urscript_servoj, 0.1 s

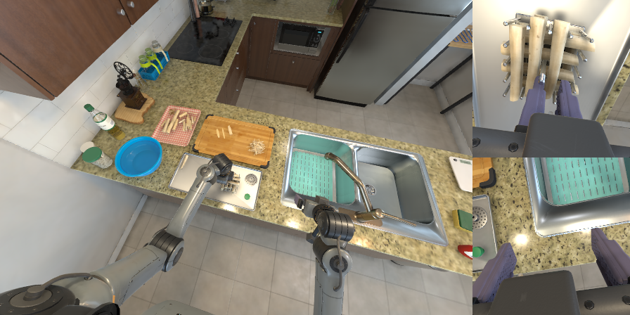R joints -14 5 -5 131 1 -87 5, 429 -231 1161, 50 0 -87, 0 -100 0, 94. L joints 11 -2 -7 80 -27 -92 -56, 483 146 988, 0 0 -100, -100 0 0, 18. Torso joints 781. Base. Head 15 63. Camera 221 16 1815, 44 12 -89, 26 -97 0
servoj([-0.2397, 0.0785, -0.0832, 2.2812, 0.0229, -1.5153, 0.0894]) # right
rq_move(0) # right
servoj([0.1989, -0.0411, -0.1259, 1.3939, -0.4689, -1.5981, -0.9742]) # left
rq_move(206) # left
set_torso([0.781])
set_base([0.000, 0.000, 0.0000])
set_head([0.2607, 1.0985])

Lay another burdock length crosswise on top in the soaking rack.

servoj([-0.2401, 0.0797, -0.0852, 2.2816, 0.0232, -1.5153, 0.0916]) # right
servoj([0.1862, -0.0537, -0.0732, 1.4550, -0.4728, -1.6510, -0.9777]) # left
